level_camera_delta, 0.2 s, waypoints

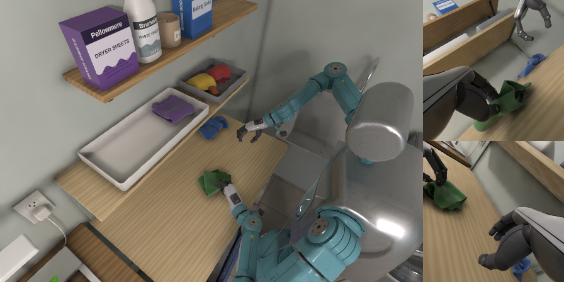R 193 822 739, -21 98 0, -98 -21 -1, 42, tips 15 18 124, 21 76 125, 4 76 125. L 75 892 514, -38 67 64, 34 74 -58, 6, tips 10 -40 122, 20 -60 125, 5 -63 127. Base. Camera 1787, 2 75 66, 100 -3 0

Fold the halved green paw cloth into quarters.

R491506485499486499500t500500500i500500500m500500500 L499499500500500500494t508480491i500517493m500511495
